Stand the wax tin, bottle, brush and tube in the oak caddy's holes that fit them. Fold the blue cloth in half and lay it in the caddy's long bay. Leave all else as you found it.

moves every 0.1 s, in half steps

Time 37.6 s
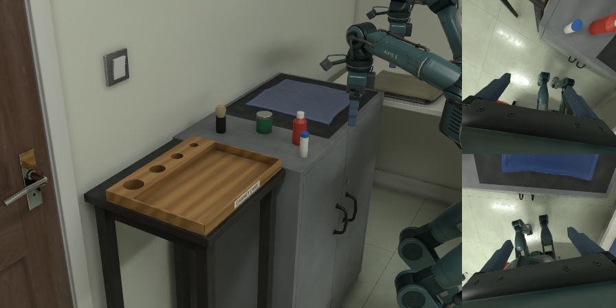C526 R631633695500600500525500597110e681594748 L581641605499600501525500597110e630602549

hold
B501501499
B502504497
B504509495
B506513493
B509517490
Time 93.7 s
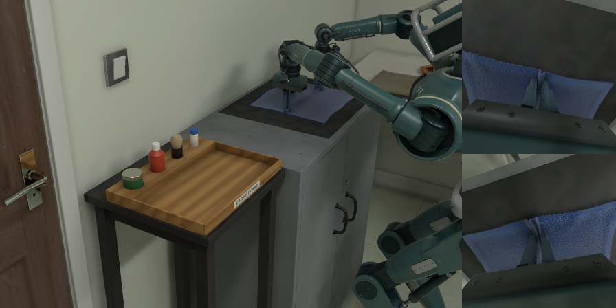C526 R585683766500600500583500445008e660620764 L551682715500600500417500556009e572623643

R500508503500502500495 L499508501500500500495
hold
L497508500
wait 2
R500502503500500497500 L499502501
R500494503 L499494501
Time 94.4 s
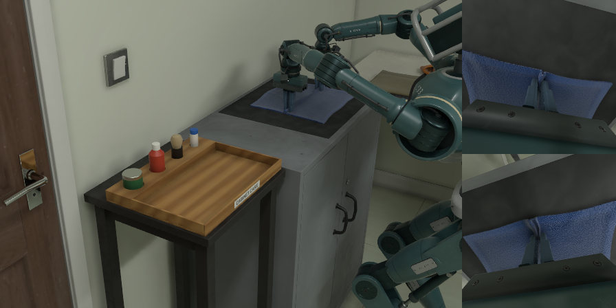C526 R585683766500600500583500444007e660620764 L551682715500600501417500556007e572623643

R499478501500500500500 L499478501499500501500
R499460501503500503500 L499460501500500503500
R500442500505500506500 L500444500504500507500
R499432499506500510500 L500432500508500512500
R499422499510500515500 L500422500510500515500e515450478
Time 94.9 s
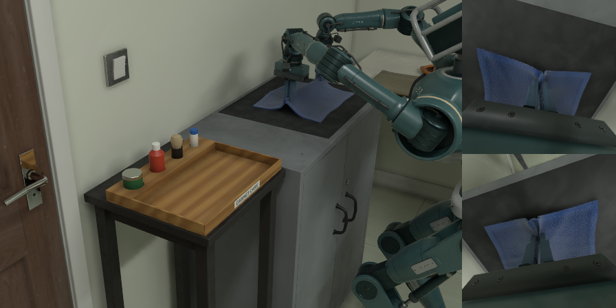C526 R585671766496600503583505444007e662615762 L551670715495600503417494556006e574617641

R499418499513500518500 L500418500512500519500e518446476
R497416497514498519500 L497418497512500519500e517450471
R493418493512500519500 L493418493513500518500e515454465
R484424479512500519500 L484424479513500518500
R477430465512500516500 L478430466510500518490
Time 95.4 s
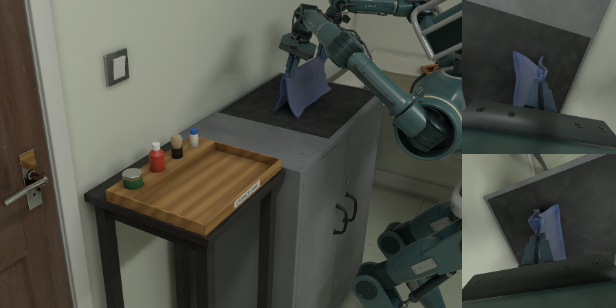C526 R583649764478596515580527446006e669606759 L549648713478596515420473554006e578604632

R466440450510500515500e489466467 L466440450510500515500
R458450438509500513500e475468460 L458450438508500512500
R452462428505498509500e463474458 L452462428505498509500
R446474422502498506500e452480455 L452474422502498506500
R442484420503498503500e444486449 L448484418501498501500
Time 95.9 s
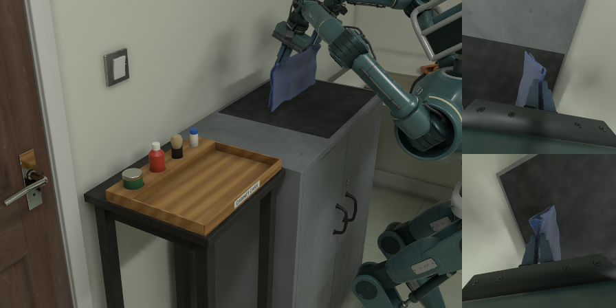C526 R572636747469593521577538449006e661598749 L538635696468592521423461551005e575599613

R441490416501496501500e440492444 L446490412500498500500
R440494414e437498441 L446490412500496500500
R441494416e437502438 L447492413
R446492422500498500500e444504434 L451492421
R453494432500496500500 L457494431499498501500
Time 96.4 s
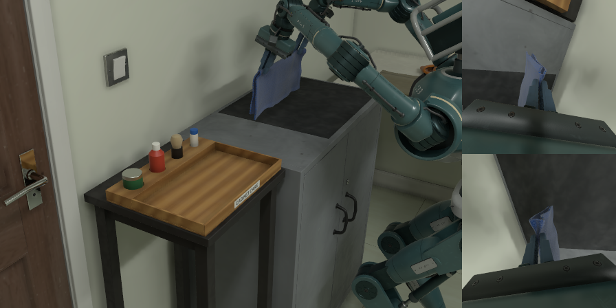C526 R556634724468593521579538451006e644598731 L524632672467592521422461549005e572601595

R469496453 L469494450
R480498472 L481496469500498500500
R491498487500500503500 L491498487
L497500497
hold
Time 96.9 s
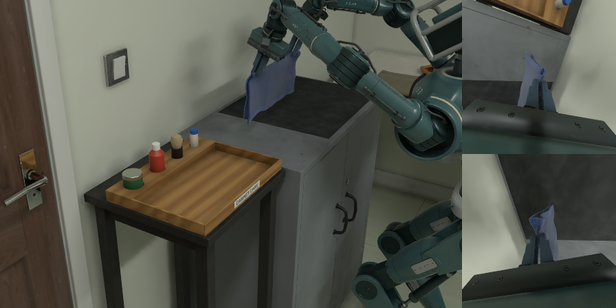C526 R551633716468592520579538452006e639599725 L519632664467592520421462548005e572603591

hold
R499500501
hold
hold
hold
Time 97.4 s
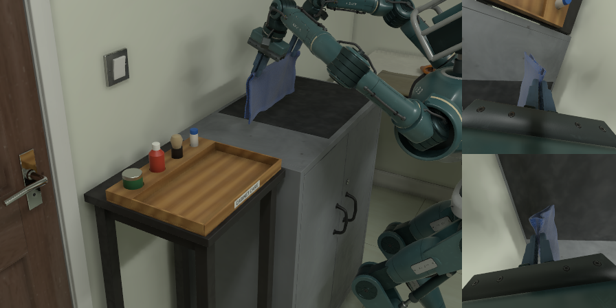C526 R551633716467592520579538452006e639600725 L519632664467592520421462548005e572603591

hold
hold
hold
hold
hold
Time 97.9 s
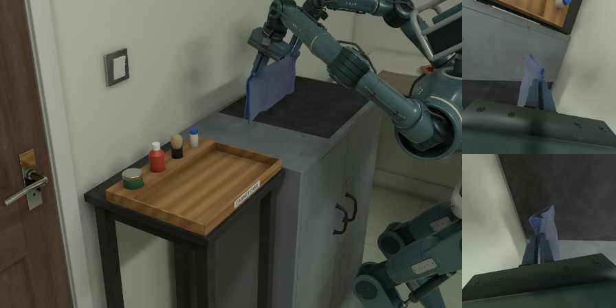C526 R551633716467592520579538452006e639600725 L519632664467592520421462548005e572603591

hold
hold
hold
B500502500
B500504500
B500507500
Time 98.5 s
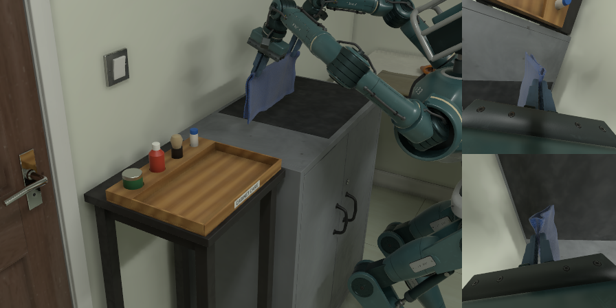C526 R550633716467592520579538452006e638600724 L519632664467592520421462548005e571603590

B500510500
B500513500
B500516499
B499518499
B499520500
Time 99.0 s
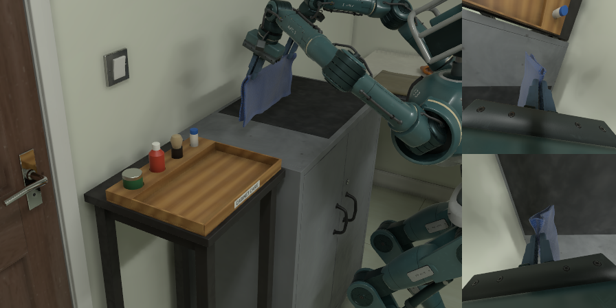C526 R546633709468592520579538452006e635600718 L514632657467592520421462549005e567603584

B500523500
B500526499
B500528499
B499529499
B499531499
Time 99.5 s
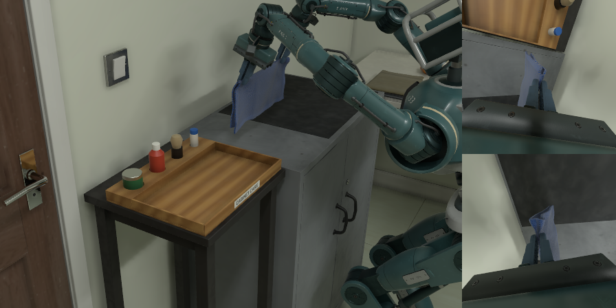C526 R539633697468592520579538451006e628600705 L507632645467592520422462549005e560603571

B499533499
B500534500
B500535500
B499537499
B499538499
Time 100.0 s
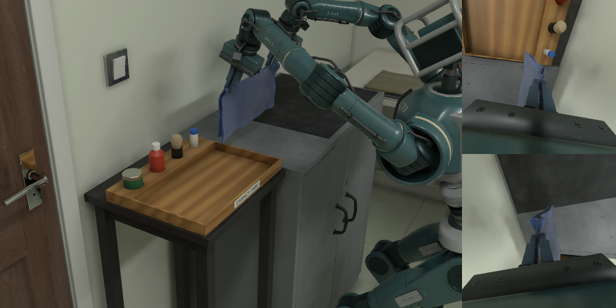C526 R530633681468592520578538451006e618600689 L498632629467592520422462549005e550603555

B499538499
R500500500 B500539499
B500539499
B499539499
B499539499
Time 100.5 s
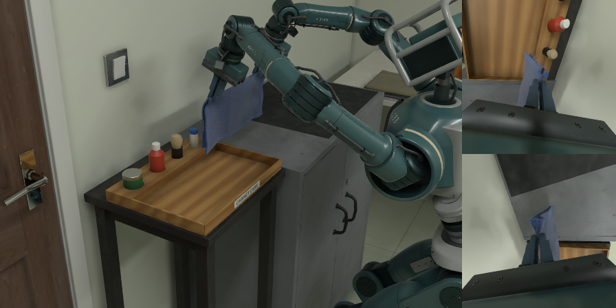C526 R519633663468592521578538451006e607599671 L486632611467592520422462549005e539603537

B499539499
B500538499
B500537499
B499536500
B499534500
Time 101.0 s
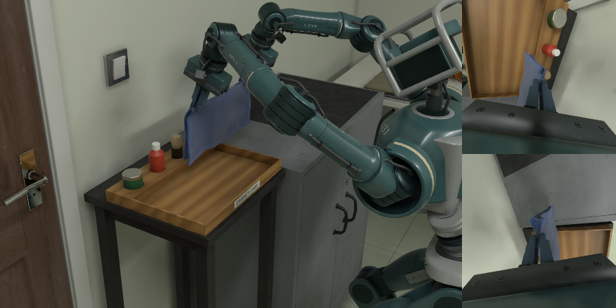C526 R508633646468592521578538451006e597599653 L476632594467592520422462549005e528603520

B500533499
B500532499
B499530499
B499528499
B500526499
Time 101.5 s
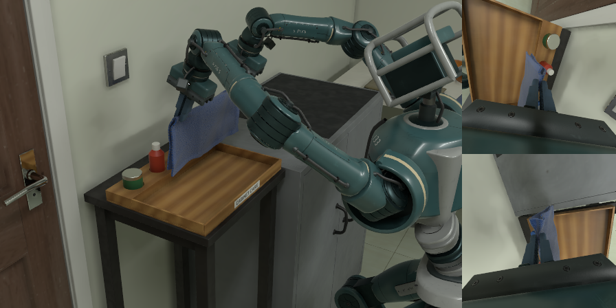C526 R500633631468592521578538451006e588599638 L467632580467592520422462550005e519603505

B500523500
B500521500
B499519500
B499516499
B500513500
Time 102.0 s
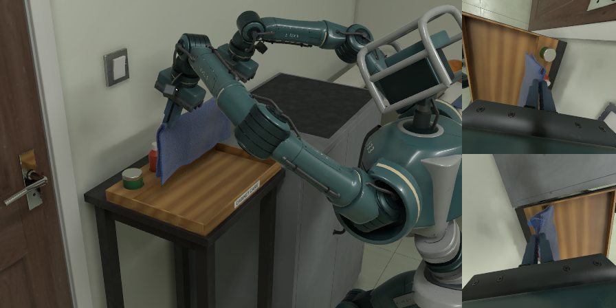C526 R494633622468592521578538450006e582599629 L461632571467592520422462550005e513603496

B500510500
B500508500
B500505500
hold
hold
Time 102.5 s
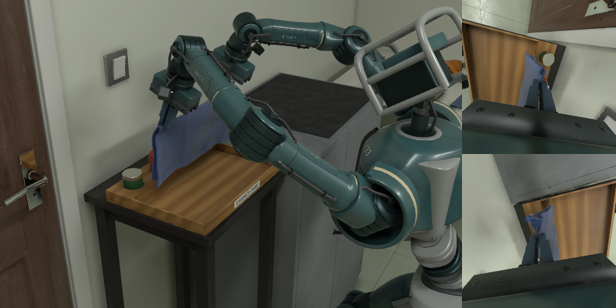C526 R492633619468592521578538450006e580599626 L459632567467592520422462550005e511603493

hold
hold
hold
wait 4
R493506501 L494506500
R486512502 L487514501
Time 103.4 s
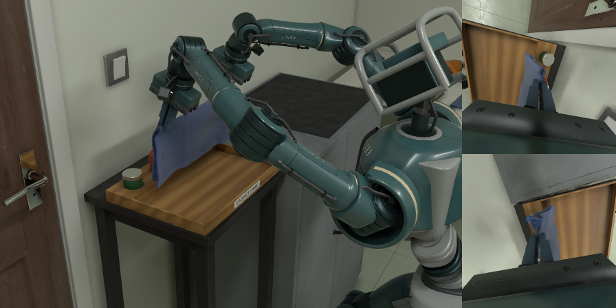C526 R491634619468592521578538450006e580600625 L459633567467592520422462550005e511603493

R477524505500498500500 L479524501500498500500
R472532505501498501500 L474534502
R474542502501498501500 L479544501501498501500
R483548499 L486550497
R500550494 L502552493
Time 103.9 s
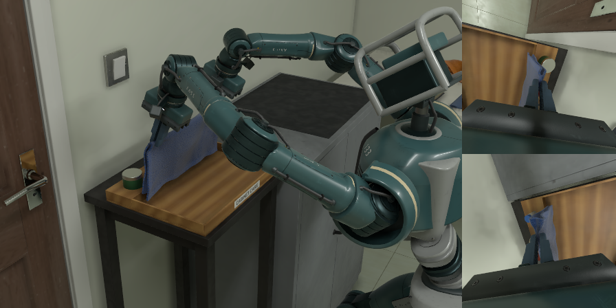C526 R485645619467592521578539452006e575605625 L453644567467592520422461548005e507608492

R515550489 L515550489e498510472
R526548484 L526548484e503508465
R533546480499498501500 L533546480e503510462
R536544477 L536544477
R536544477 L538544476
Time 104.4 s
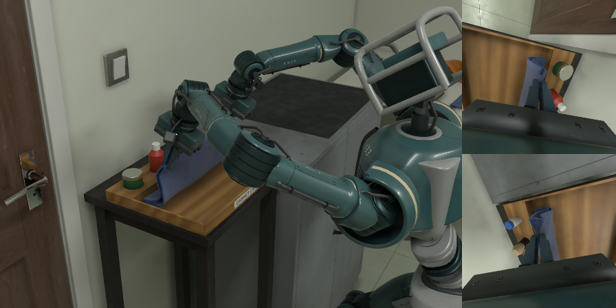C526 R493658614466592520579539452006e580603632 L461657562467592520422461548005e508611483

R538544476 L538544476
R538544476 L539542478
R539544478 L539542478e499532463
R539544478e510490499 L538544476
R538544476 L538546476
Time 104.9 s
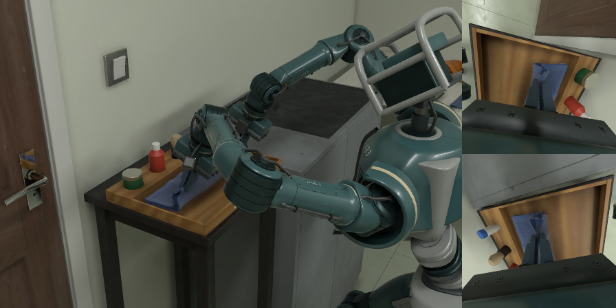C526 R504670608466592520578539452006e584601634 L472669556467592520422461548005e508618472

R538542476 L538542476
R533540480 L535540479
R529536481 L530534483
R520526487 L522526488e498524483
R513514491 L512516492e496524487
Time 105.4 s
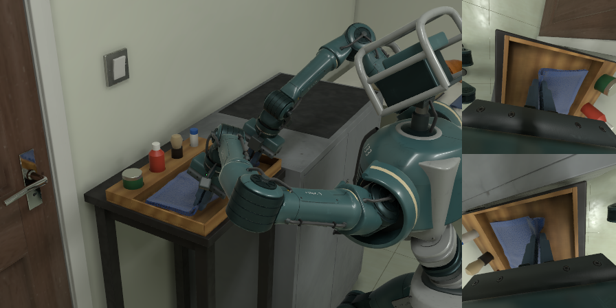C526 R512679603466592520578539452006e585600634 L480678551467592520422461548005e509624466

R506506497 L506508495
R503502500
hold
hold
R500500500500500500519 L500500500500500500520
hold
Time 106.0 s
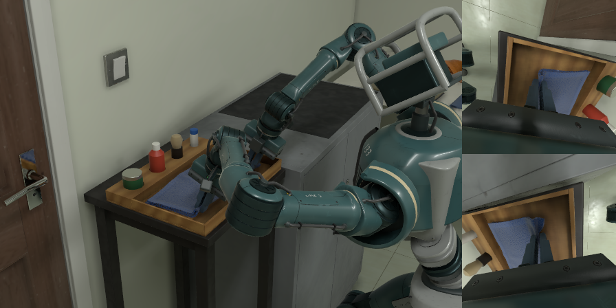C526 R512680603467592520578539452010e585600634 L480679550467592520422461548010e509625465

hold
hold
L500498500
R501494499 L503494500
R504486496 L504486499
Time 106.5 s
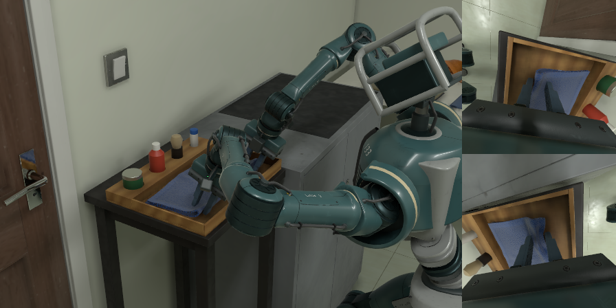C526 R512680603466592520578539452025e585599634 L480678550467592520422461548025e509625465

R510474493 L509474495
R514462492500500500540 L512462489500500500540
R521448499500500500540 L512450481500500500540
R528442507500500500540 L507442472500500500540
R536436516500500500540e550474513 L500434462500500500540
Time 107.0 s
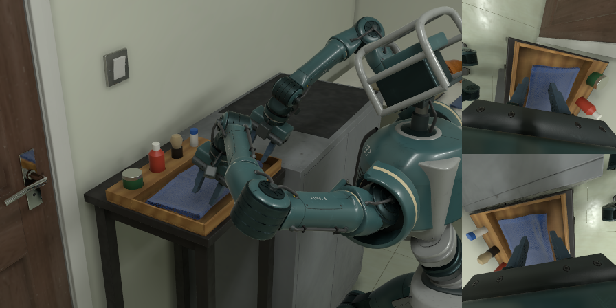C526 R516670602466592520578539452044e592595635 L483669547467592520422461548040e512624461

R541430524500500500532e557476518 L496432452500500500536
R543428531e561482525 L494430446
R544430533e561486525 L491428446
R543434531 L491434449
R537442528500502497500 L491444454
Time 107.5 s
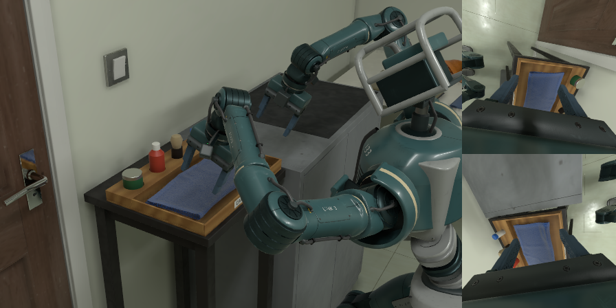C526 R529649610466592520578540452080e609590642 L482648532467592521422461548080e517626453

R526458519 L491460467
R514474512 L497476481
R507488507500500500500 L499488490
hold
hold
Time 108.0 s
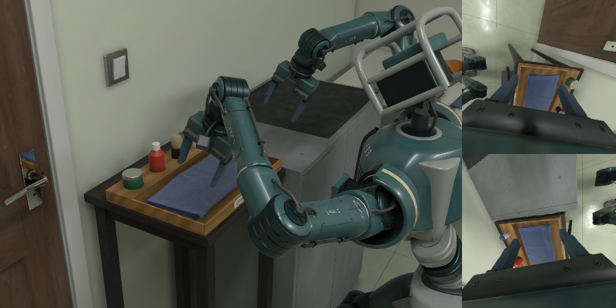C526 R533642613467592520579539452080e614590644 L481641527467592521422461549080e518626452

hold
hold
hold
hold
hold
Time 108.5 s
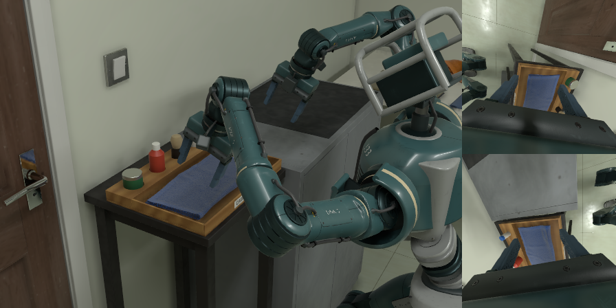C526 R533642613467592520579539452080e614590644 L481642527467592521422461548080e518626452

hold
hold
hold
hold
hold
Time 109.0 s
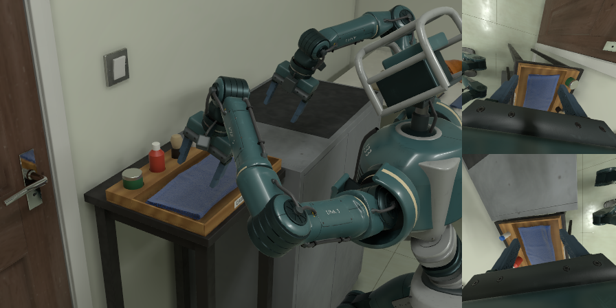C526 R533642613467592520579539452080e614590644 L481642527467592521422461548080e518626452

done
